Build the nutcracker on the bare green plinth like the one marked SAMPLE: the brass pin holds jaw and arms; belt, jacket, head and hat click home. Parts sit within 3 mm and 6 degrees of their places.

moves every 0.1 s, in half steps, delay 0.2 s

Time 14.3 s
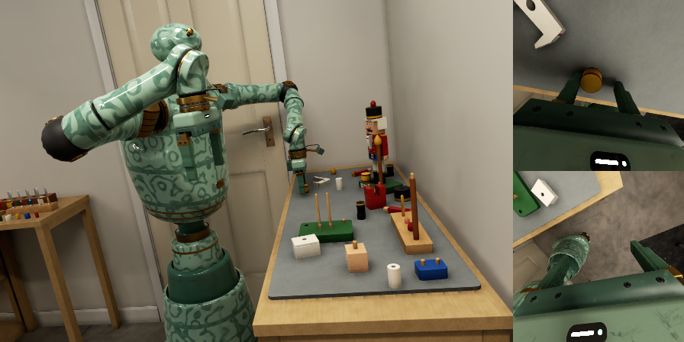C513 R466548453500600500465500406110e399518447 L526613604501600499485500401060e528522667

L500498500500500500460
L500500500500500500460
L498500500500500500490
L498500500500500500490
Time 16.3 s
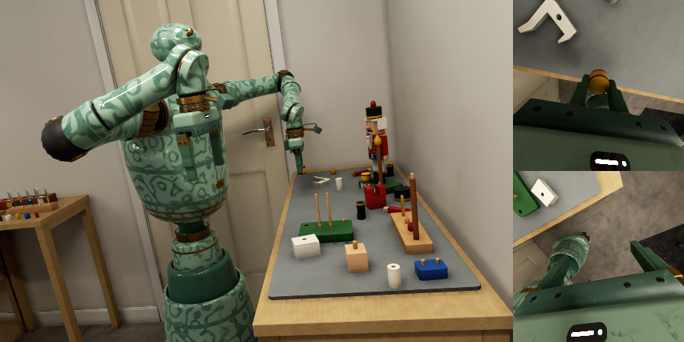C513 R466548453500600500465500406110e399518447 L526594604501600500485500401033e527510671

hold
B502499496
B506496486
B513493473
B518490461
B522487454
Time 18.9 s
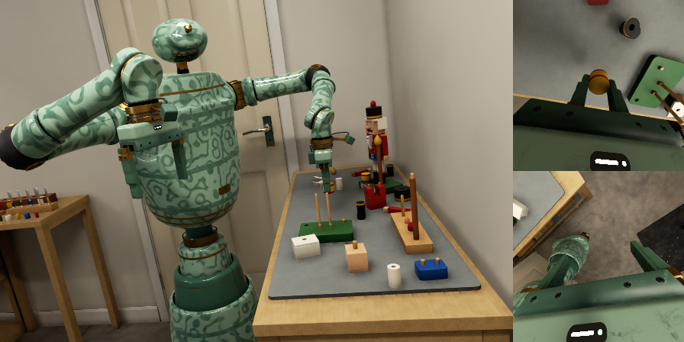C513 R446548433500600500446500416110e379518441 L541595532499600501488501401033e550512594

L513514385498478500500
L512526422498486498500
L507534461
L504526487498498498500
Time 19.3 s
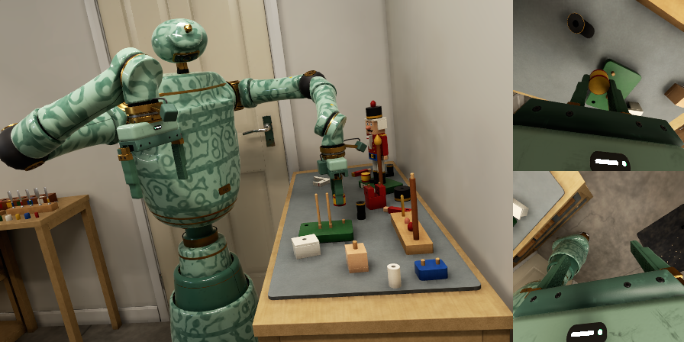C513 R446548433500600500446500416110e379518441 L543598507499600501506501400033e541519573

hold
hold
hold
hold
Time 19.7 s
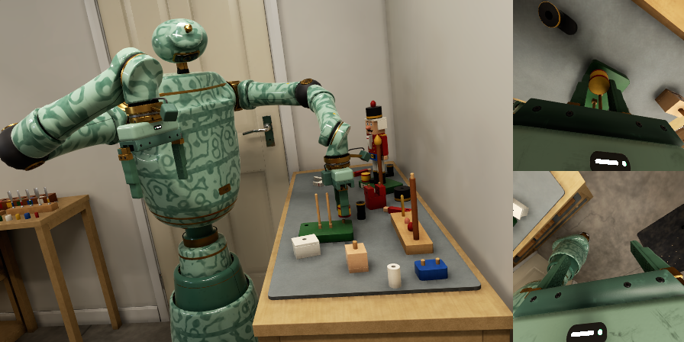C513 R446548433500600500446500416110e379518441 L544602504500600500508500400033e540521572

hold
hold
L500498502
hold
L500500502
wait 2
L496502501
L494508501
L492510501
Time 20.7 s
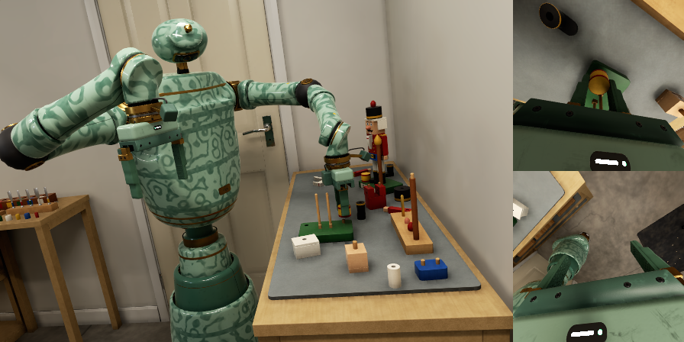C513 R446548433500600500446500416110e379518441 L544602504500600500508500400033e540521572

L494510501500500498500
L496512501
L498514500
L498516500
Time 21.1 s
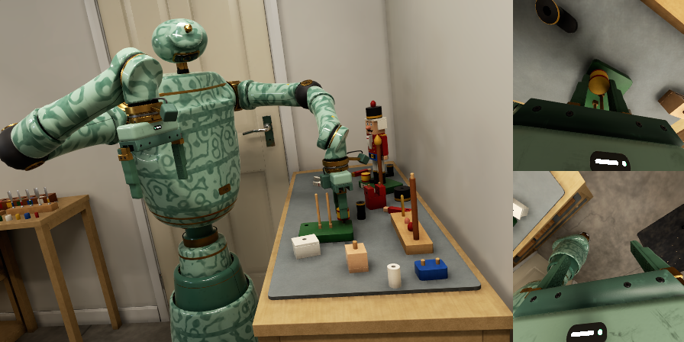C513 R446548433500600500446500416110e379518441 L543605504500600500508500400033e539523572

L498516500
L500508500
hold
hold
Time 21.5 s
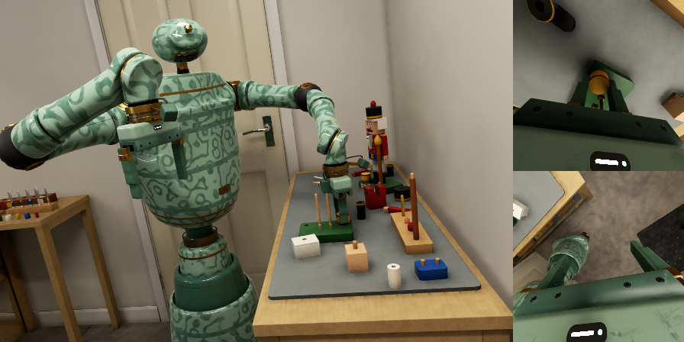C513 R446548433500600500446500416110e379518441 L543608504501600500508500400033e539524571

hold
L500502502500500500515
hold
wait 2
L498482500
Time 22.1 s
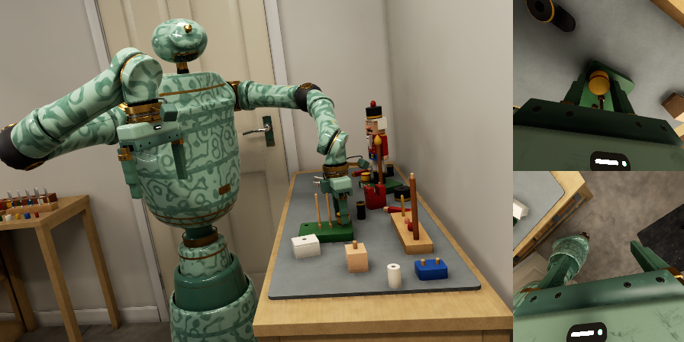C513 R446548433500600500446500416110e379518441 L543608504501600500508500400048e539525571

L498454500
L500426502500496500500
L500404502500492500500
L503390506500488500503
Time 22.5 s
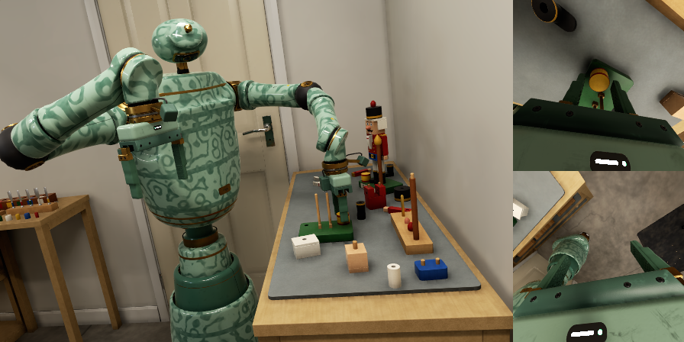C513 R446548433500600500446500416110e379518441 L543602504501600500508500400048e540519572

L506380511500486502500e507418519
L509376519500484502500
L513374524502480500500
L516376530502478500500
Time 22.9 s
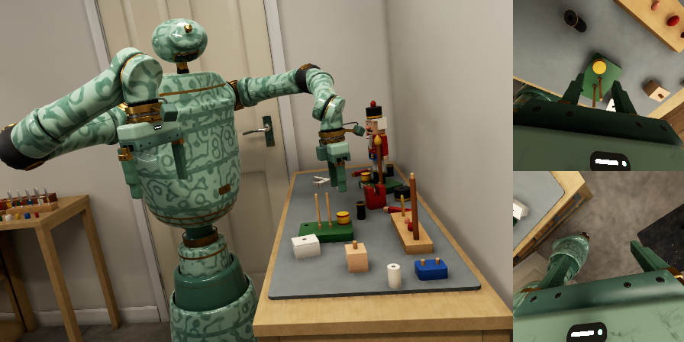C513 R446548433500600500446500416110e379518441 L544578505500600499517499402051e542503577

L521380534500478502500
L526384543500478502500
L531390552500476502500
L539406567502474500500
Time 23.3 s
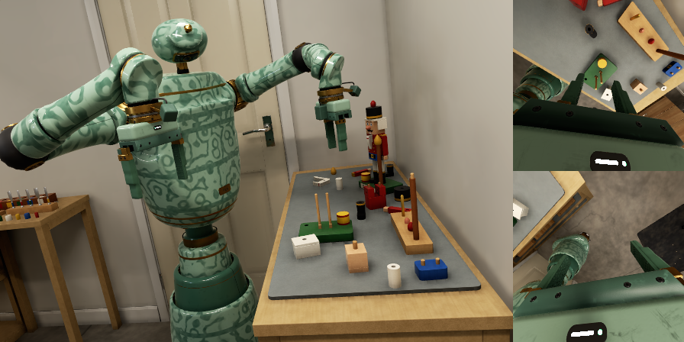C513 R446548433500600500446500416110e379518441 L548553512500600499532499405051e542487585

L550428584502474500500
L559452597500472502500
L564476604500472502500
L567492608502472500500
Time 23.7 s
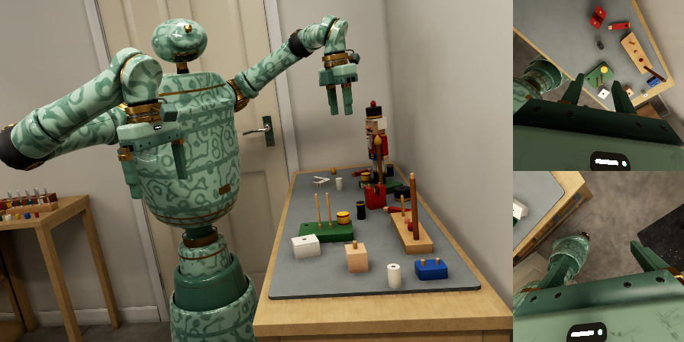C513 R446548433500600500446500416110e379518441 L557534527501600500549499413051e543478601

L565498610502472500500
L565500610500470500500
L565500610500470500500
L565500608502470500500
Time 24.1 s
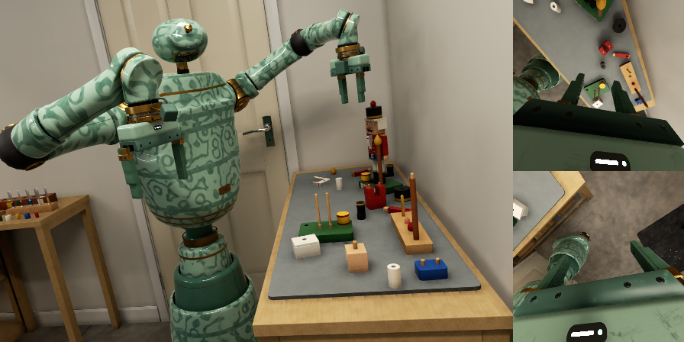C513 R446548433500600500446500416110e379518441 L571532550500600500566500425051e544479620

L565500608502472500500
L565500606500472500500
L565500608500472500500
L565504608502472500500
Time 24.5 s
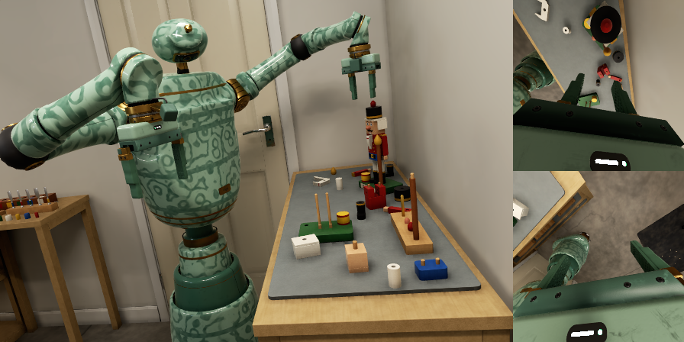C513 R446548433500600500446500416110e379518441 L585533573500600500581500441051e544483634

L565510606502472500500
L562526601502472500500e506538527
L557552591502472500500e507548525
L547580577502474500500e505544522
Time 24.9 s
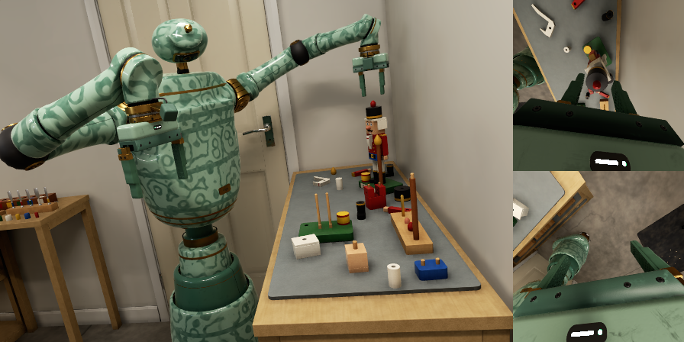C513 R446548433500600500446500416110e379518441 L599534595500600500591500460051e544488641

L534602556500476500500e506544517
L523614539500478498500
L518620530502478498500
L515622524502478498500
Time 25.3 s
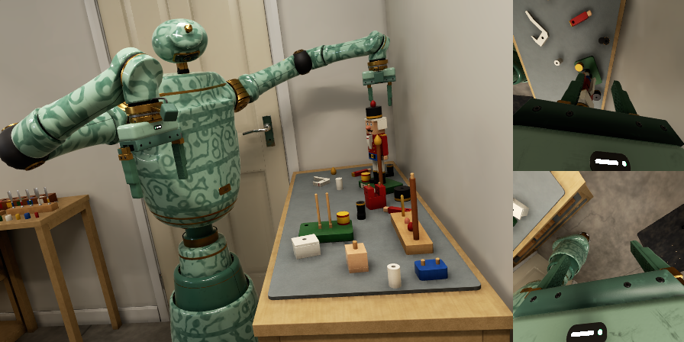C513 R446548433500600500446500416110e379518441 L608552610499600500597501478051e545498645

L515624522500480500500
L515624522500484500500
L515622522500484498500
L513606520500488498500
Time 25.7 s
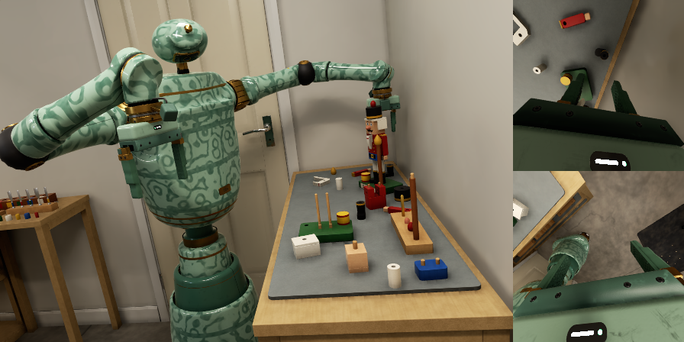C513 R446548433500600500446500416110e379518441 L612578616498600501600502493051e548509644

L510582513500492498500
L505552505
L502524500
hold
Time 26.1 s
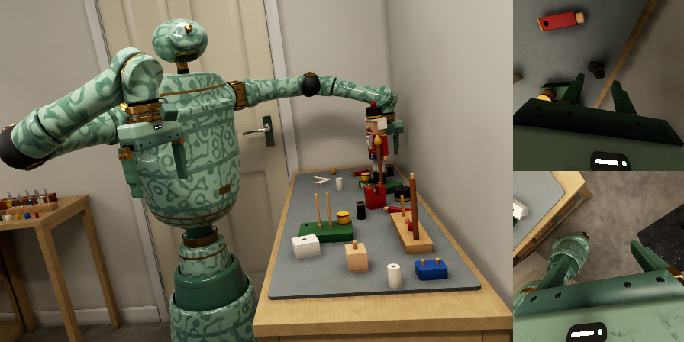C513 R446548433500600500446500416110e379518441 L614598620499600501600501501051e549519639

hold
hold
hold
L498490500500510500500
L498482500498524500500
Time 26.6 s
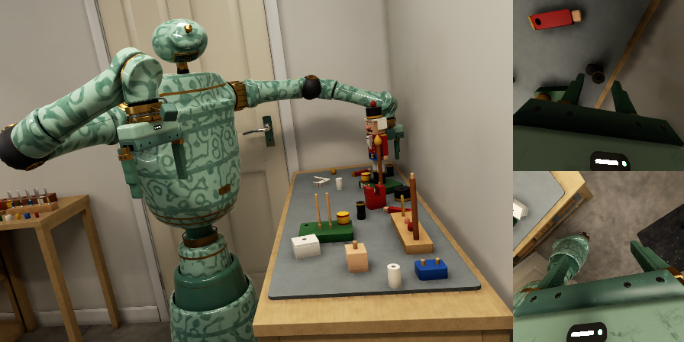C513 R446548433500600500446500416110e379518441 L614600620499600501600501501051e549519639

L500484500498544500500
L500492500500562500500
L500496500500570500500
L500496500500570500500
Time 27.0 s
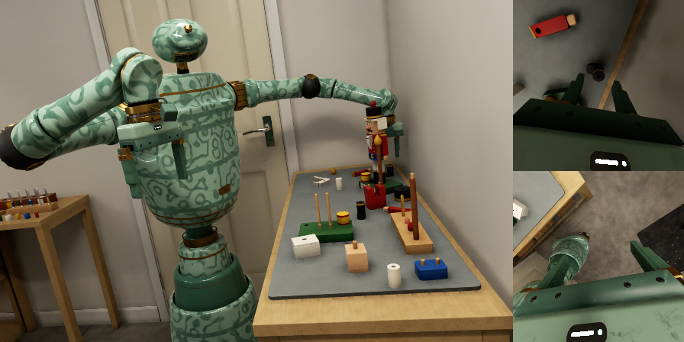C513 R446548433500600500446500416110e379518441 L614597620499600500597501477051e549519640

L500496502500570500500
L498498500500572500500
L500498500500572500500
L500496500500572500500
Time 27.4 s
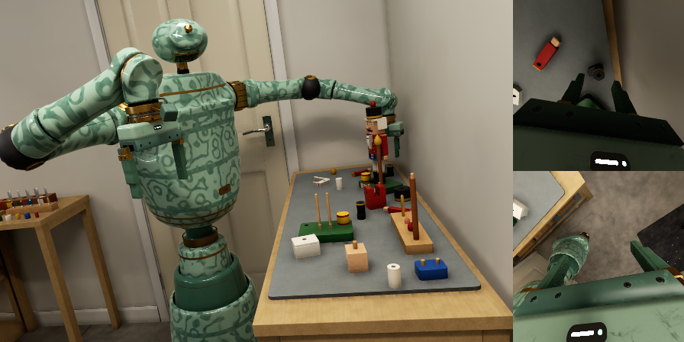C513 R446548433500600500446500416110e379518441 L614597620499600500573501431051e549520641

L500496498498572500500
L498496500498570498500
L498498500500570498500e499496504
L498498500500572500500
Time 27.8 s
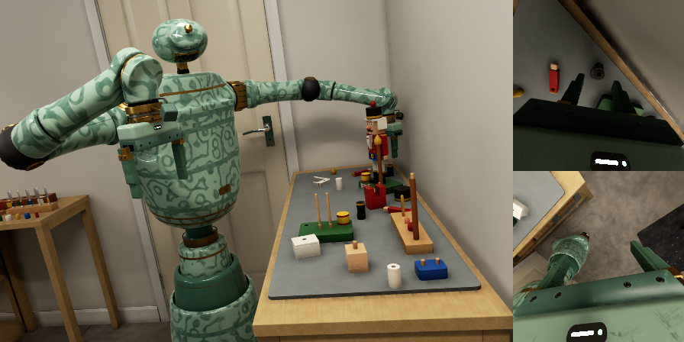C513 R446548433500600500446500416110e379518441 L614596620499600500528500404051e548521642

L500498498500572500500
L500502498500572500500
L500502500500570500500
L500502500500570500500
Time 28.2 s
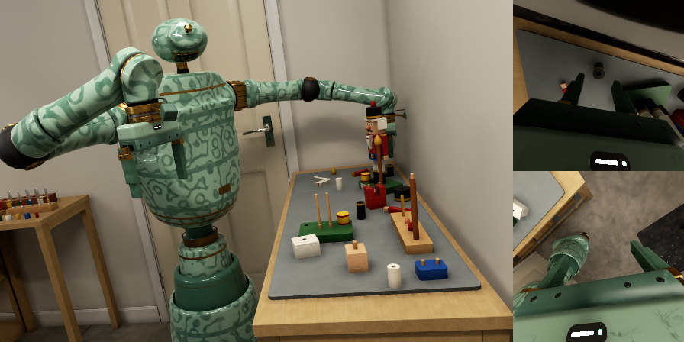C513 R446548433500600500446500416110e379518441 L614596620500600500476500403051e548522642

L498502500500572498500
L498502500500572498500
L498502500500572500500
L498502500500572500500
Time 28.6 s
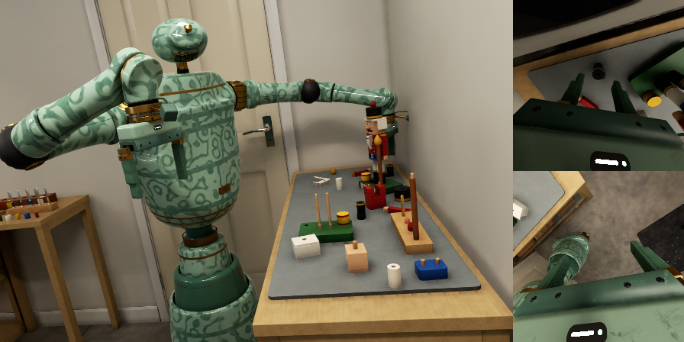C513 R446548433500600500446500416110e379518441 L614597620500600500430500429051e548523643

L500502500500570500500e500500498
L500504500500568500500
L500506500500556498500
L500510500500542498500
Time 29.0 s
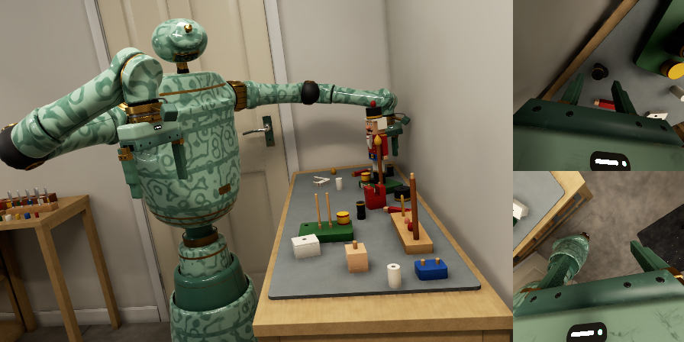C513 R446548433500600500446500416110e379518441 L614597620499600500404499473051e548524642

L498508502500522500500
hold
L500500500500500500500
hold
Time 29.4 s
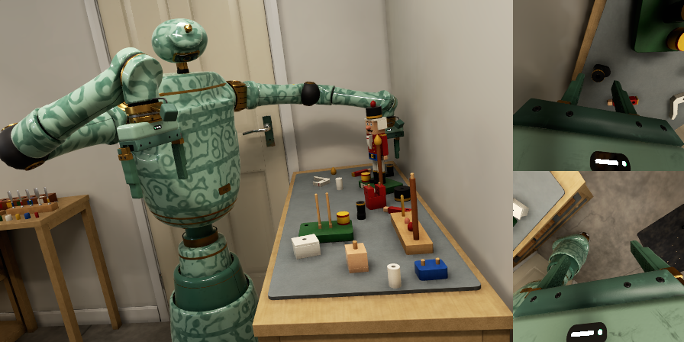C513 R446548433500600500446500416110e379518441 L614599620500600500400499499051e548525642

hold
L500516500
L500530498502500500500
L500536500
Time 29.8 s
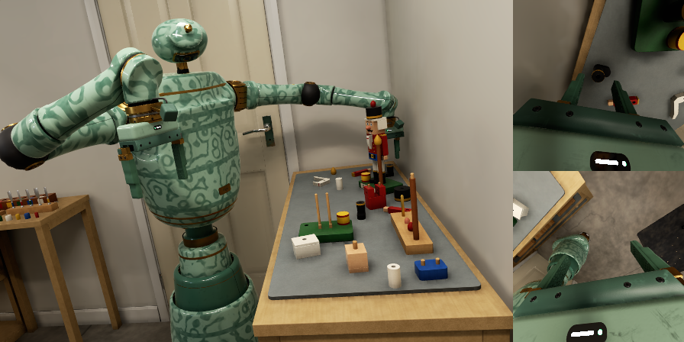C513 R446548433500600500446500416110e379518441 L614599620500600500400500498051e548526641

L500532500
L498528500
L500522500
L500514502
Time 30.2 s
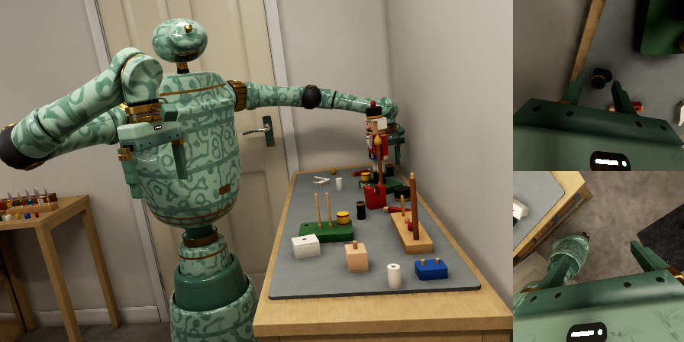C513 R446548433500600500446500416110e379518441 L614607619499600501400499499051e548530638

hold
hold
L498498500500498500460
L500500500500498500460
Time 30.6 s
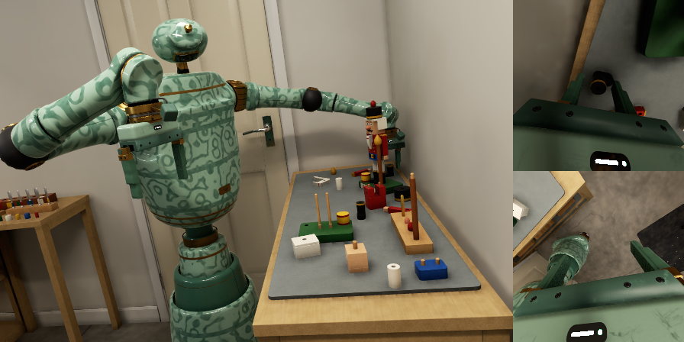C513 R446548433500600500446500416110e379518441 L614610619500600501400500499051e548531638

L500500500500500500467
hold
hold
hold
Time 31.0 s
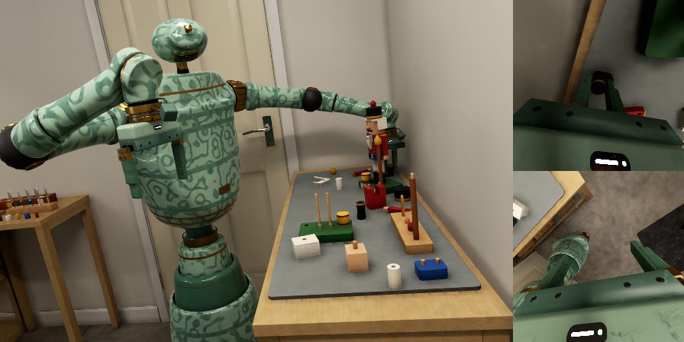C513 R446548433500600500446500416110e379518441 L614610619500600501400500498025e548531637

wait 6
L490474503
L479448511
L455426528e471448587
L435422543
L435436541
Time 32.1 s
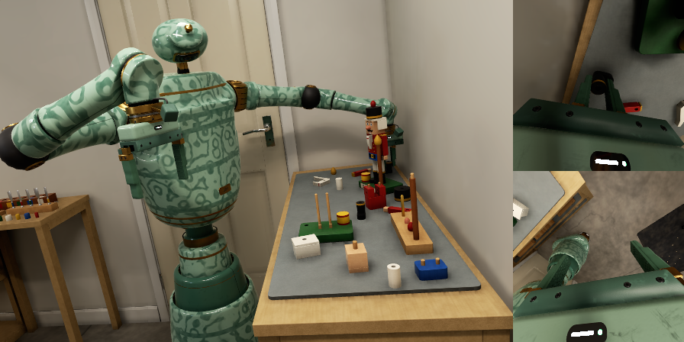C513 R446548433500600500446500416110e379518441 L611603621500600501400500498025e545524648

L450456531
L474478516
L491492505
L498498502
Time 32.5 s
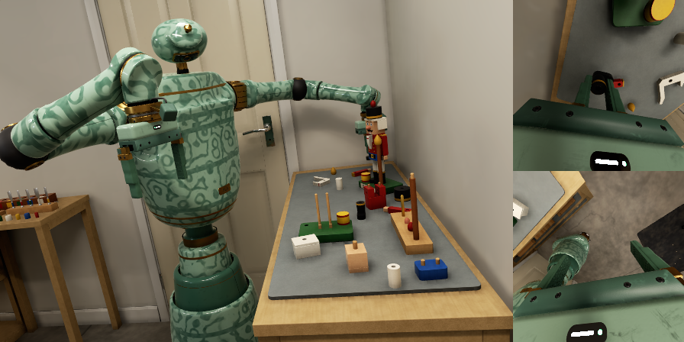C513 R446548433500600500446500416110e379518441 L600590628500600501400500498025e537519662

hold
hold
hold
B501497502
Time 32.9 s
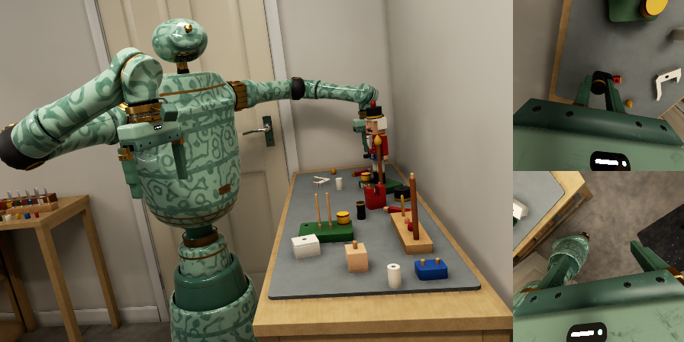C513 R446548433500600500446500416110e379518441 L599590629500600501400500498025e537519662

B505490510
B510479520
B516468530
B521458539
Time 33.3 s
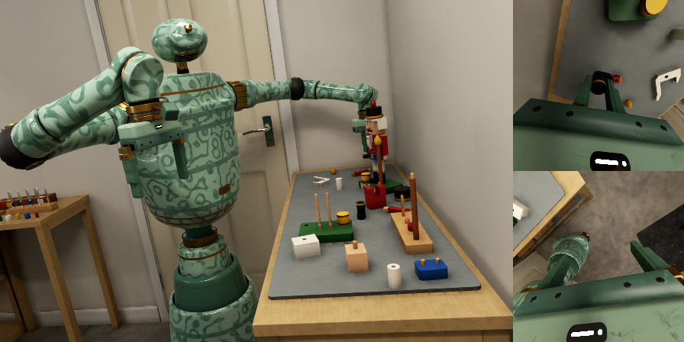C513 R449547431500600500447500415110e382518435 L598590630500600500400500496025e534519661

B525451547
B528446552
B530443555
B531442556
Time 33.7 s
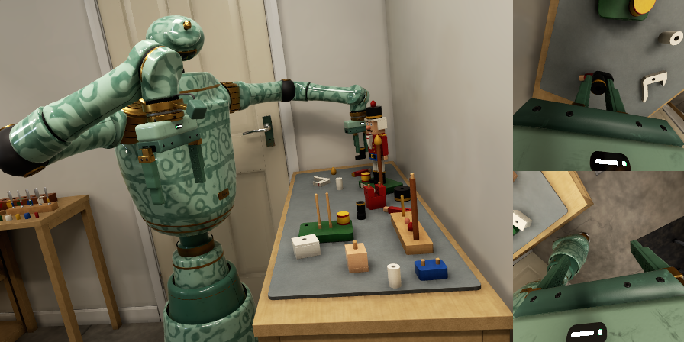C513 R464548413500600500458500409110e399518408 L588590629500600501401500484025e520519651

B530443554
L500500500 B528447551
B525453545
B520460538
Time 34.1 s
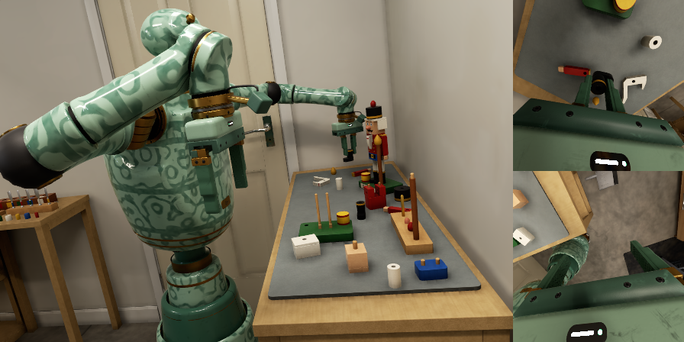C513 R488548393500600500473500404110e425518378 L576590626500600501405500468025e505519638

B515469529
B510480520
B505491509
hold
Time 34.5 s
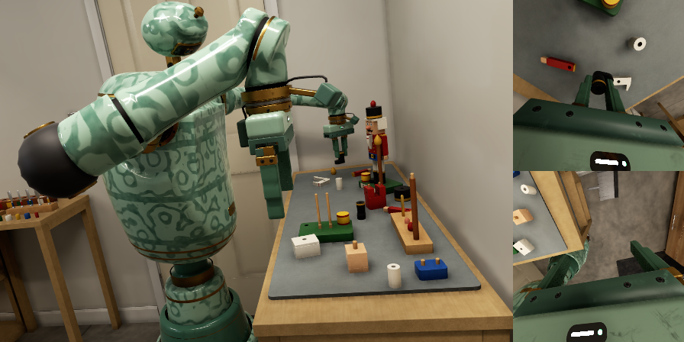C513 R505548382500600500484500401110e441518364 L568590623499600501409500458025e497519629

hold
hold
hold
hold
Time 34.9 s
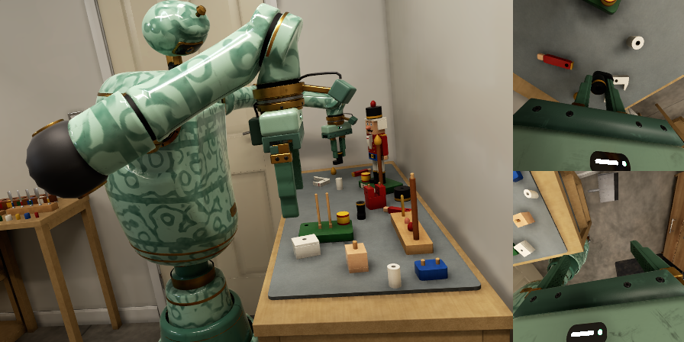C513 R507547383500600500485500401110e442518363 L567590624499600500409500458025e497519629

hold
hold
hold
L492494473500508500500
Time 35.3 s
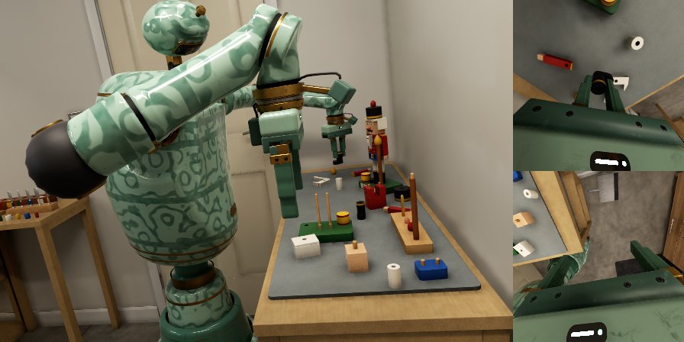C513 R507548382500600500485500401110e442518363 L567590624499600501409500458025e497519629

L484490442500518500500
L476484410500532500500
L471482389500542500500
L468480379498552500500
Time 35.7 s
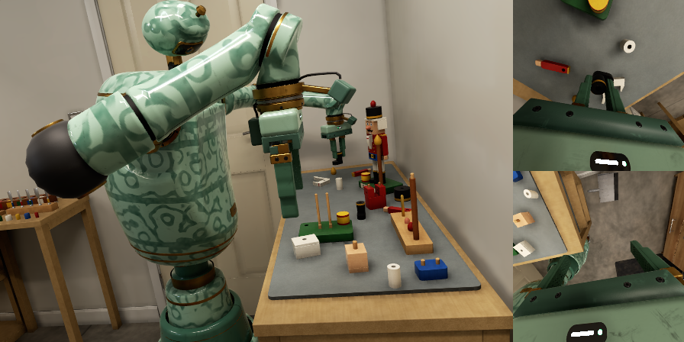C513 R507548382500600500484500401110e442518363 L565589616500600501406500466025e496519630

L467480377498558502500
L467480377498564502500
L468480379498568500500e536494479
L468480379498572500500
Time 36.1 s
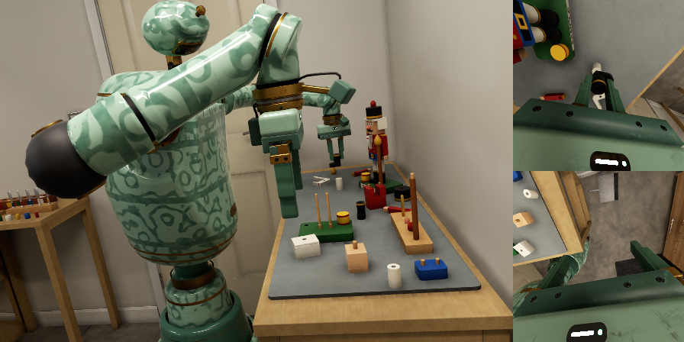C513 R507548382500600500484500401110e442518363 L558585590500600501400500504025e499518628

L467480377500576500500
L468480379500576500500
L468480379500574502500
L468480379498574502500
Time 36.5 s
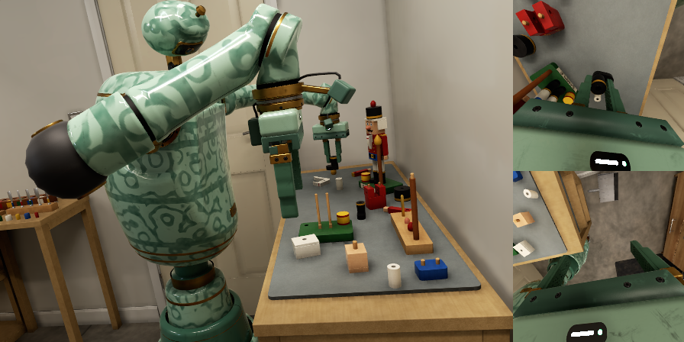C513 R507548382500600500485500401110e442518363 L551581564500600501417500555025e510518620

L470480379498572500500
L470480381498570500500
L468482381500566500500
L468482379500562500500
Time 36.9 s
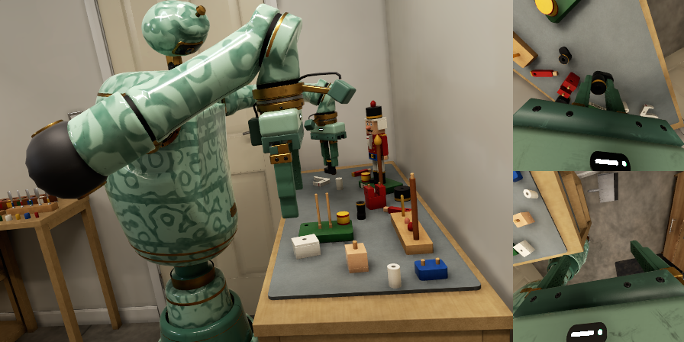C513 R507548382500600500485500401110e442518363 L545577539500600500457500590025e524518605

L468482379498556500500
L468486383498548500500
L472494393498540500500
L480512426498526500500
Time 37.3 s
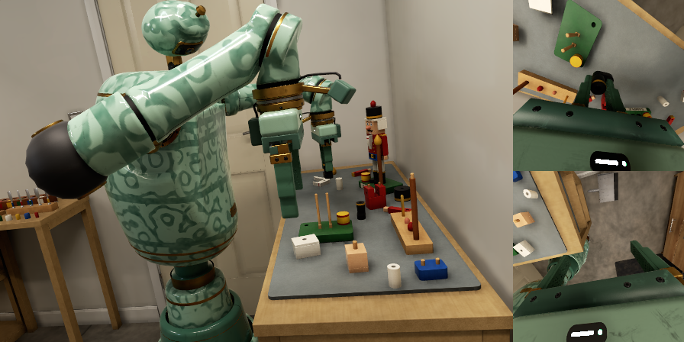C513 R507548382500600500485500401110e442518363 L538573513500600500501500600025e534517582

L489528463498512500500
L496524488
hold
hold
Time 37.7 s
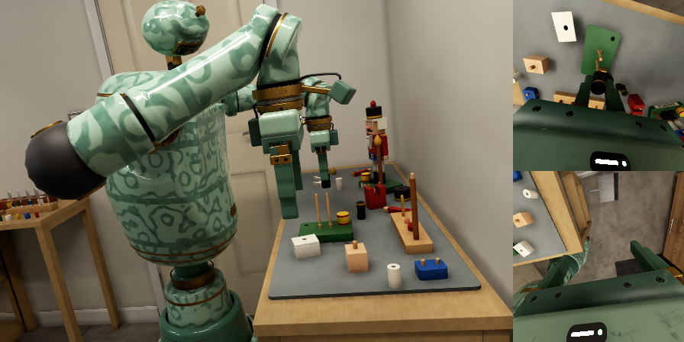C513 R507548382500600500485500401110e442518363 L534576499499600500517500598025e536520572

hold
L501504504500498498500
L499508504
L498510502
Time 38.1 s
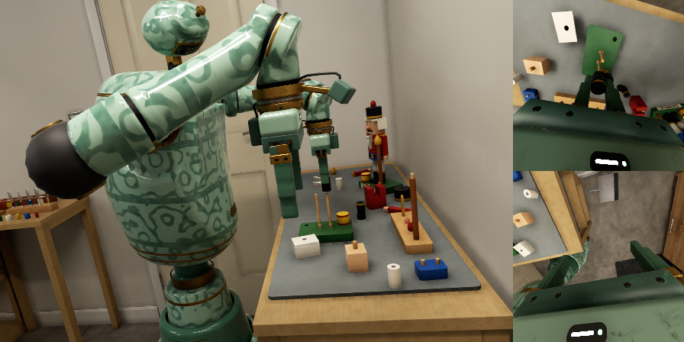C513 R507548382500600500485500401110e442518363 L534577499500600500517500599025e536520572

L500512502
L500520500
L498526500
L498534500
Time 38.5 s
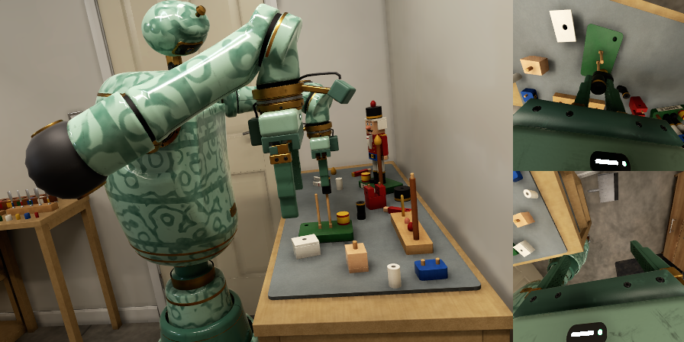C513 R507548382500600500485500401110e442518363 L534579499500600500516500599025e536523572

L500542500
L500546500
L500546502500500498500
L500546502
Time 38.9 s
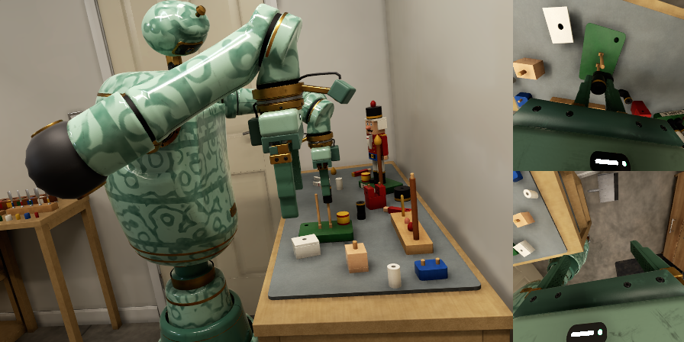C513 R507548382500600500485500401110e442518363 L534587499500600500516500599025e535529572

L500544500
L500544500
L500540500
L500532502
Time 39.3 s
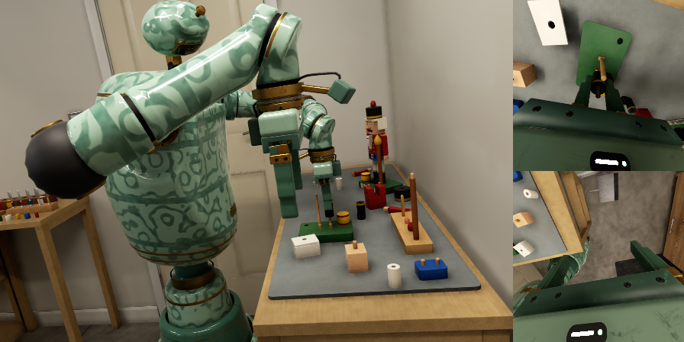C513 R507548382500600500485500401110e442518363 L534597499501600500516500599025e534536572

L498520502
L498510500
hold
hold
